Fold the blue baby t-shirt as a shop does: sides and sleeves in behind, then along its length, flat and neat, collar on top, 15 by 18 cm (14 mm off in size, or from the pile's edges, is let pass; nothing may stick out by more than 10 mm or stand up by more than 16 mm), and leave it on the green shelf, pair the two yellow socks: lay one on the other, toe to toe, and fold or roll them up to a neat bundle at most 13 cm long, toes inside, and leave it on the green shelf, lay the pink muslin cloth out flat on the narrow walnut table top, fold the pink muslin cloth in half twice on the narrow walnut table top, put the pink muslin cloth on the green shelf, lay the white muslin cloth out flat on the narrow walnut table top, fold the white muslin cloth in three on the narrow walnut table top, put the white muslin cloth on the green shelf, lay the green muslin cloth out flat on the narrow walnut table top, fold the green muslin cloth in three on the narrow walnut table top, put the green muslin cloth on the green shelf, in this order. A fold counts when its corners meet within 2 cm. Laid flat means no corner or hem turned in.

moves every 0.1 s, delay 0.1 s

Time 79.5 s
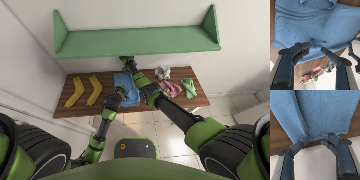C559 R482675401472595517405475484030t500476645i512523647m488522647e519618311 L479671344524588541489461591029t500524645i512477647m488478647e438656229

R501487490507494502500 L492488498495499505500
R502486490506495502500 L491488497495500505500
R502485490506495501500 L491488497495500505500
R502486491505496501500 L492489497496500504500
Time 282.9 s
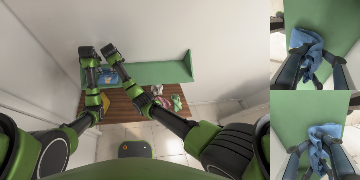C559 R459652387494600494504495400000t500493646i512507647m488505647e511620304 L434652385507600496477506597001t500512645i512495648m488493648e440641297

R500510519496500500500 L499510519496500500500
R500509515497500500500 L500508515497500500500
R501506511498500500500 L500506511498500500500
R501504507 L500504507
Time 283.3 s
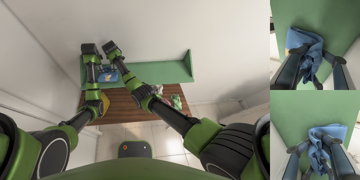C559 R459655392494599490504490401000t500493646i512507647m488505647e510613309 L433655390508599491477510597001t500512645i512495648m488493648e440638301

L501502504499500500500
R501501501
L501499500500500500500
hold
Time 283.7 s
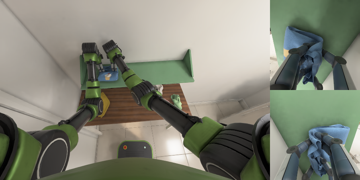C559 R459656394494599490504490401000t500493646i512507647m488505647e510611310 L433656392508599490477511597001t500512645i512495648m488493648e440637302

hold
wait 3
R502499497 L502500498
hold
hold
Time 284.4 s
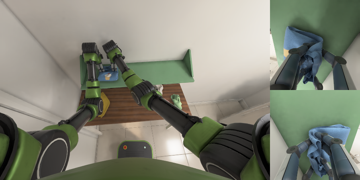C559 R459656394494599490504490401000t500493646i512507647m488505647e510612310 L433656392508599491477511597001t500512645i512495648m488493648e440637302

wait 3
R502500500t500523487i500482490m500483491 L501499500t500478489i500518490m500519490
R502500501501500500500t500509494i500494495m500496496 L501499502501500500500t500490495i500505495m500506495
R501500503t500490499i500511499m500513499 L501499503502500500500t500507499i500488498m500489498
R501500503502500500500t500480500i500518499m500518500 L501500503t500516501i500480499m500484499
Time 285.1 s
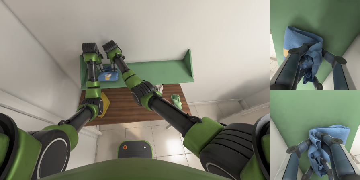C559 R459656394494599490504490401000t500493645i512508647m488506646e510612310 L433656392508599491477511597002t500511644i512493647m488492648e440637302

R501499503502500500500t500478501i500520500m500521501 L501500503503500500500t500518501i500479500m500481499
R501499502503500500500i500514501m500515501 L501500503
R501499502503500501500t500494500i500506500m500507500 L501499503503500500500t500505500i500494500m500493500
R501499502503500501500 L501499502t500500501m500498500
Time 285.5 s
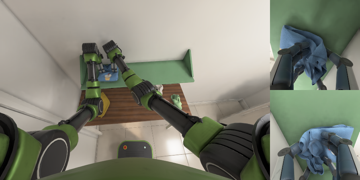C559 R459657395494600492504492400037t500472646i512526647m488526647e510612309 L433656393508599493477508597038t500529645i512473646m488474646e440637302

R501499503t500501500 L501499502503500500500t500499500
R501499503502500500500 L501499503t500496499i500503499m500503499
R501499503502500500500 L501499503503500501500t500493498i500506499m500506499
R501499503503500500500 L501499503
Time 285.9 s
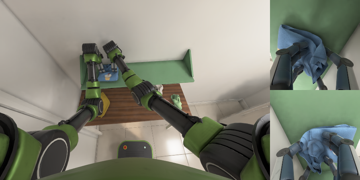C559 R459657397494600495504495400038t500472646i512527646m488527646e510611310 L433656395508600496477506597036t500527645i512474646m488474646e440637302

R501499502 L501499503502500501500
R501499502503500500500 L501499503502500500500t500499500i500502500
R502498501503500501500 L501498502503500500500
R502497501503500501500m500499500 L501496502504500500500t500501501i500500501m500500501
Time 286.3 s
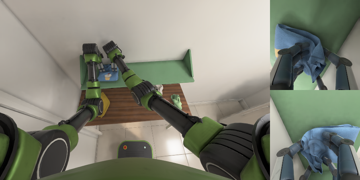C559 R459657398494600498505498400038t500472646i512527646m488527646e510612309 L433656396507600498477503597027t500522644i512479645m488478646e440637301

R501494501504500501500 L501494501505500501500t500502501
R501491502506500500500 L501491502506500501500
R501488502508500500500 L501488502507500501500
R501485502509501501500 L501485502509499501500
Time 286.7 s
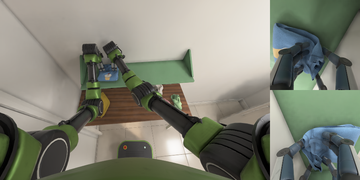C559 R459655399493600502505502400037t500472646i512527646m488526646e511614308 L433655397507600503477498597028t500524645i512478646m488478646e440638300

R501482501509501501500 L501483501509499501500
R501480500509501501500 L501480500509499500500
R502480499508500501500 L501480499508500500500t500504501i500495500m500495500
R502481498507500501500 L501481499507500500500
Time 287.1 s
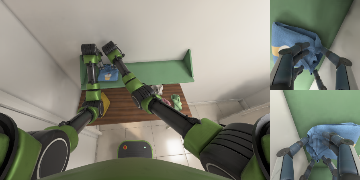C559 R458650400492599512504512401037t500472646i512527646m488526646e511617306 L433650398506599513476489596029t500524645i512478646m488478646e440640299

R502483499506500501500 L501483499506500501500m500496500
R501485499505500500500 L501486499505500501500
R501490499504500500500 L501489498504500501500
R501492498 L501492498503500500500
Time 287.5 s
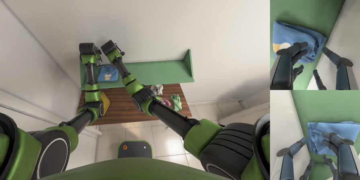C559 R459644401492598519504519402037t500472646i512527646m488526646e511619305 L433644399505598520476482595037t500527646i512473646m488474647e440640298

hold
R502497498501500500500
hold
hold
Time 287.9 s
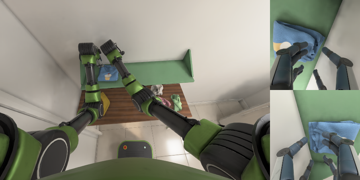C559 R459643400492598520504520402037t500472646i512527646m488526646e511620304 L433643398506598521476480595037t500527646i512473646m488474647e440640298

hold
R502499497499500500500t500504500i500496500m500496500 L502499497499500500500t500496500i500504500m500504500
R502500494t500506498m500496499 L502500495t500494498i500503499m500503499
R503502490497500499500t500503500i500498500m500497500 L503501491497500501500t500497500i500503500m500503500
R504504486496500499500t500505498i500497499m500496499 L504503488495500501500t500494498i500504499m500504499
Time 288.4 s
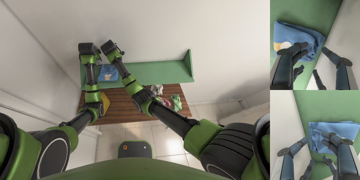C559 R459644400492598520504520402030t500476645i512524646m488523646e511620304 L433643398506598521476481595030t500524645i512476646m488476646e440640297

R505507484493500499500t500511497i500492498m500491498 L504506485493500501500t500490497i500508498m500508498
R506510484492500499500t500502500i500498500m500499500 L504509484492500500500t500499500i500501500m500501500
R506514487492500498500t500505499i500495499m500496499 L504513487492500500500t500504501i500499501m500498501
R505518490492500498500t500493503i500503502m500505502 L503516491492500500500
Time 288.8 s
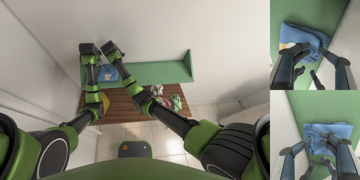C559 R460646395493599513504513401019t500482643i512519645m488518645e512621303 L434646394505599514476488596021t500518644i512480645m488481645e441641297

R503521494494500499500i500503501 L503518494494500500500t500504501i500498501
R502522496495500500500 L502519496495500500500
R502520498496500500500 L502518498496500500500
R502518498 L502516498
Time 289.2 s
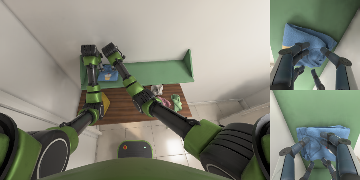C559 R460653394494600506504506400028t500477646i512522646m488522647e512621303 L434652392505600507476495597029t500523645i512478646m488478646e441641296

R502513498 L502513498
R502510498499500500500 L502509498499501500500
hold
L501502499
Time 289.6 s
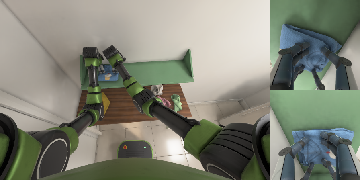C559 R461657393495600504504504400029t500476646i512522647m488522647e513621303 L434656392505600504477497597029t500524645i512478647m488478647e441642295

hold
hold
hold
Rt500505500i500496500m500495500 Lt500497500i500504500m500504500
Rt500506500i500495500m500494500 Lt500496500i500505500m500505500
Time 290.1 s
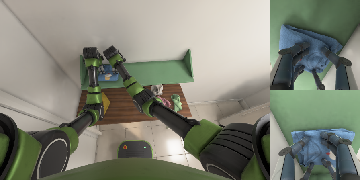C559 R461658393495600503504504400029t500476646i512522647m488522647e513621304 L434657392505600504477497597029t500524645i512478647m488478647e441642296

Rt500506500 Lt500496500
Rt500506500i500495500m500494500 Lt500496500i500505500m500505500
Rt500506500i500495500m500494500 Lt500496500i500505500m500505500
Rt500506500i500495500m500494500 Lt500496500i500505500m500505500
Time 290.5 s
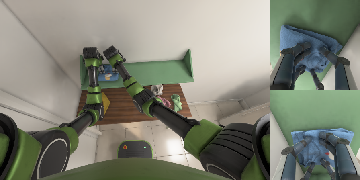C559 R461658393495600503504504400016t500483646i512517647m488516647e513621304 L434656392505600504477497597019t500519645i512483647m488483647e441642296

Rt500506499i500495500m500494499 Lt500496500i500505500m500505500
Rt500506499i500495500m500494499 Lt500496500i500505500m500505500
Rt500506500i500495500m500494500 Lt500496500i500505500m500505500
Rt500505500i500495500m500495500 Lt500495500i500505500m500505500
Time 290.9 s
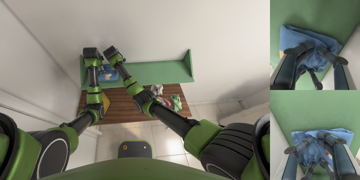C559 R461658393495600503504504400004t500490645i512512647m488511647e513621304 L434657392505600504477497597009t500515645i512489647m488489647e441642296

Rt500505500i500495500m500494500 Lt500495500i500505500m500505500
Rt500506499i500495500m500493499 Lt500495500i500505500m500505500
Rt500506499i500494500m500493499 Lt500495500i500505500m500505500
Ri500494499m500493499 Lt500495500i500506500m500505500
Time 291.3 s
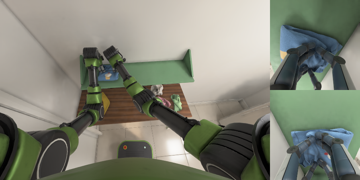C559 R461658393495600503504504400000t500494646i512507648m488506648e513621304 L434656392505600504477497597000t500509646i512494647m488494647e441642296

Rt500502499i500493499m500494499 Lt500495500m500506500
Rt500511495i500491496m500491496 Lt500494499i500505499
Rt500520489i500484492m500484492 Lt500493497i500506497m500507497
Rt500527484i500480488m500480488 Lt500483492i500514494m500514493
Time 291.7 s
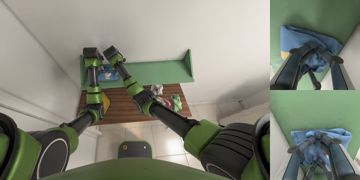C559 R461658393495600503504504400000t500494647i512506648m488504648e513621304 L434656392505600504477497597000t500509647i512496648m488495649e441642296

Lt500475486i500520490m500520489
Rt500523486i500480489m500483490 Lt500474485i500521489m500522488
Rm500484491
Rt500519488i500483491
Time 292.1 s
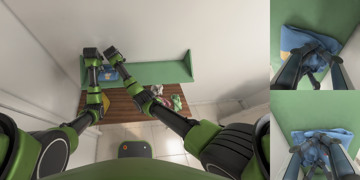C559 R461658393495600503504504400000t500500644i512503646m488501646e513621304 L434656392505600504477497597000t500507646i512499647m488496648e441642296

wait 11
R501498499 L501498499
R501497499 L501496498
R501494498 L501494498
R502492498 L500492498
R501490498 L500490499
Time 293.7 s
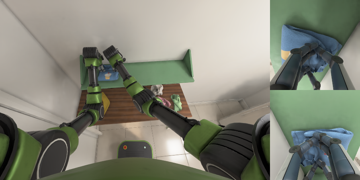C559 R461657393495600503504504400000t500500644i512503646m488501646e512621304 L434655392505600504477497597000t500507646i512499647m488496648e441642296

R501488498 L499488499
R501488498 L499488499
R501489498 L499488498
R502491498 L500490498
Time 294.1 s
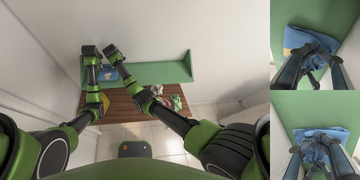C559 R461654393495600503504504400000t500500644i512503646m488501646e512620304 L434652392505600504477497597000t500507646i512499647m488496648e441641297

R502493499
L501495499
L501497499
hold
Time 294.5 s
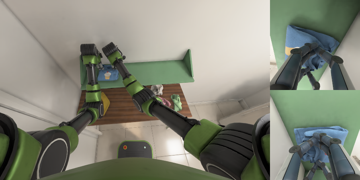C559 R461652393495600503504504400000t500500644i512503646m488501646e512620304 L433650392505600504477497597000t500507646i512499647m488496648e441640298

R501499498
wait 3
R502498499 L501498499
R502497500501500500500 L501498500501499500500
R502496501502500500500 L501497502502499500500
R502495502503500500500 L501496503503500501500
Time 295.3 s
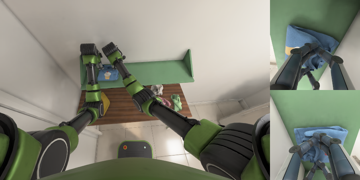C559 R461652393495600504504504400000t500500644i512503646m488501646e512620304 L433650392505600505477497597000t500507646i512499647m488496648e440640298

R502495502503500500500 L501496504503500501500
R502495503504500501500 L501496505504500501500
R502498503 L501498505
R503500503 L500501505
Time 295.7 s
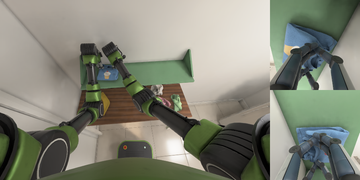C559 R461650395494600508504508400000t500500644i512503646m488501646e512621304 L433649394504600509476493597000t500507646i512499647m488497648e441640298

R503503502501500500500 L500503505
R503504502 L500504504
R502504501 L501503503
R502504500t500495502i500501501m500503501 L501503501
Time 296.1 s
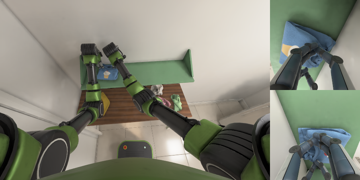C559 R461652396494599508504509400000t500500644i512503646m488501646e512621304 L433651396504599509476492597000t500507646i512499647m488496648e441640299

hold
R502501499
Rt500499500i500499499m500500499
Rt500500499i500498499
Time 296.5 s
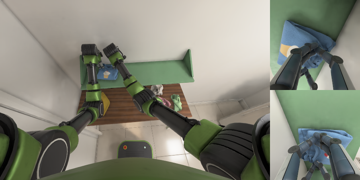C559 R462653396494599508504509400000t500497644i512504647m488503646e513621304 L433651396504599509476492597000t500507646i512499647m488497648e441640298

Rm500499500
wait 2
R501500498i500499499m500501500 L501500499
R501501498t500499500 L501502499
R501504498499500500500 L501505499499500500500
R501506499498500500500t500500499 L502507498498500500500
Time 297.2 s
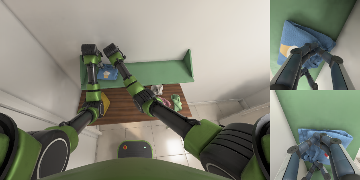C559 R461653396494599508504509400000t500496644i512504646m488503646e513621304 L433652396504600509476492597000t500507646i512499647m488497648e441640298

R502509499497500500500t500501500m500500499 L502510499
R502510499497500500500i500498499 L501512499497500500500
R502510499t500507498i500495498m500495498 L501512499
R501509499498500500500t500515494i500489495m500489496 L501511499498500500500
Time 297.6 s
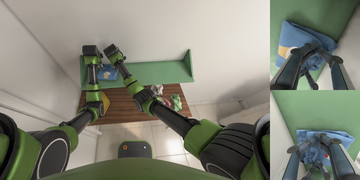C559 R462657396495600505504505400000t500497644i512504646m488503645e513620305 L433656396505600506476495597000t500507646i512499647m488497648e441640298

R501507499t500521488i500483491m500482492 L501508499498500500500
R501505498t500520488i500483491 L501506498
R501503498499500500500t500519488m500483491 L501503497
R501501497 L502502496
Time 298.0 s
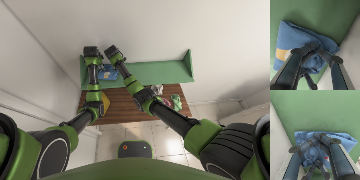C559 R462659396495600504504504400000t500500643i512502646m488501646e513620305 L433658396505600504476497597000t500507646i512499647m488497648e441640298

R501500495 L502501494
R502500493 L502501491
R502500491 L502500488
R502499490 L502500485
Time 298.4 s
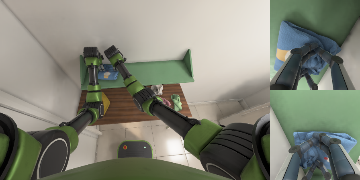C559 R462659395495600503504503400000t500500643i512502646m488501646e513621304 L433658394505600504476497597000t500507646i512499647m488497648e441641297

R502499488 L502500482
R502500487 L503501480
R503500487 L503501480
R502499488 L503501482
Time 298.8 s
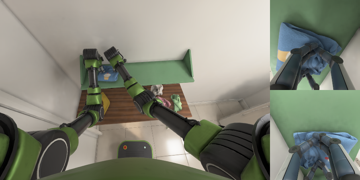C559 R462659392495600503504504400000t500500643i512502646m488501646e513624302 L433658390505600505476497597000t500507646i512499647m488497648e441644293

R502499489 L502500484
R502500491 L502500487
R502499493 L502501489
R502500495 L502501492
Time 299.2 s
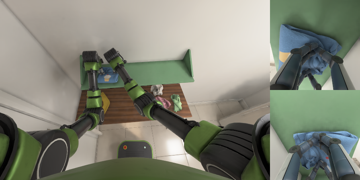C559 R462659389495600503504504400000t500500643i512502646m488501646e514626300 L434658386505600505476497597000t500507646i512499647m488497648e441645290

R501500496
hold
R501499498
hold
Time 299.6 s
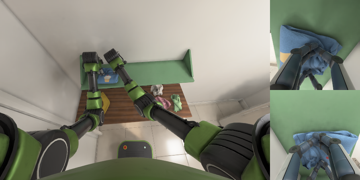C559 R462659388495600503504503400000t500500643i512502646m488501646e514626300 L434658384505600504476497597000t500507646i512499647m488497648e441646290

hold
R501499500t500515491i500487493m500487493 L501500499t500479488i500515491m500517491
R501498501t500499498i500501498m500501498 L501499500t500494495i500499497m500502496
R501498502t500485501i500512500m500515500 L500498501t500512499i500481501m500489499
R501498502t500480502i500517501m500521501 L500498502t500515500i500477500m500483500
R502498502 L500497503t500521501i500477500m500478500
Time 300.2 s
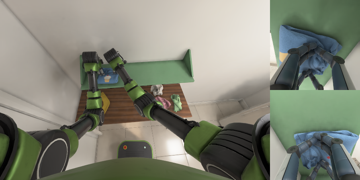C559 R462659389495600503504503400003t500490644i512510645m488510645e514625301 L434658385505600504476497597007t500513644i512488647m488489646e441645290

R502497502t500484502i500515501m500516501 L500497503t500519501i500481499m500485500
R502497502m500511501 L501497503t500515500i500486499m500492500
R501497503i500506500m500509500 L501497502t500510500m500498500
R501497503 L501497502t500504500i500495500m500501500
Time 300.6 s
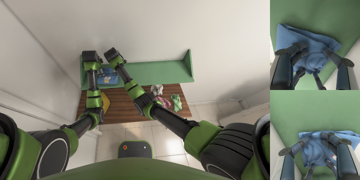C559 R462658390495600503504503400032t500475646i512524646m488526646e514625301 L433657386505600504476497597043t500532645i512470645m488475647e441645291

R501497503m500504500 L500497502t500489498i500507499m500506498
R501497502m500500501 L500497502t500479495i500516498m500513496
R501497502m500497500 L500497502t500473492i500521496m500517495
R501496501m500496500 L501496502t500481494
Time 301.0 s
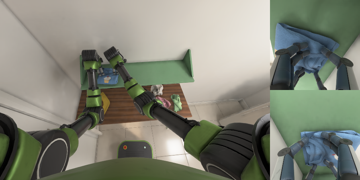C559 R462657391495600503504503400035t500474646i512524646m488528647e513623302 L433657387505600504476497597015t500515641i512481644m488486643e441644292

R502495500 L501494501t500492498i500509499m500507499
R502491500 L500490502t500501503i500502501m500502501
R501487501 L500487502t500505504i500499502m500499502
R501482502 L499483503t500505504i500498502m500498502
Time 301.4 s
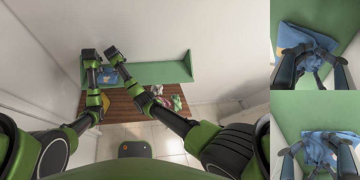C559 R462655392495600503504503400033t500474646i512524646m488525646e513623303 L433654388505600504476497597004t500510641i512487644m488491643e441643294

R501479502 L499481504t500504503i500498502
R502477503 L498478506t500510503i500493502m500489502
R503477503 L497478506t500513502i500490501m500486502
R504479504 L497480505i500491501
